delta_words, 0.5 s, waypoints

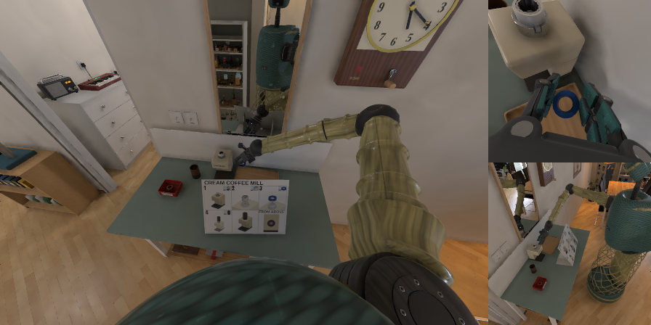R -19 721 766, -39 80 46, 76 0 65, 45. Base. Head -21 44. Camera 1628, 0 70 72, 100 0 0

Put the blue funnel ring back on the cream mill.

R left 74 up 87 away 11 cw 9 close 9 B500500500 E501500
